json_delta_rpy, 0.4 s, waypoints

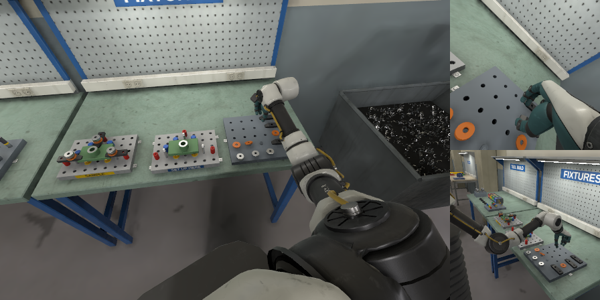R 557 -517 976, 0 -1 -100, 97 -24 0, 35, tips 15 22 124, 23 72 125, 7 72 126, -10 40 66, -21 39 60. Base. Head -30 50. Camera 59 -44 1535, 56 -32 -77, -50 -87 0

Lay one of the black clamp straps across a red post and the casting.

{"arm": {"position": {"x": -11.4, "y": -83.8, "z": -14.0}, "rotation": {"roll": 0.4, "pitch": 0.2, "yaw": -9.4}, "thumb": {"thumb_x": 0.1, "thumb_y": -0.3, "thumb_z": 0.1}, "index": {"index_x": -0.1, "index_y": 0.2, "index_z": -0.1}, "middle": {"middle_x": 0.0, "middle_y": -0.1, "middle_z": 0.0}, "ring": {"ring_x": 0.0, "ring_y": 0.0, "ring_z": 0.1}, "little": {"little_x": 0.2, "little_y": 0.0, "little_z": 0.1}}}
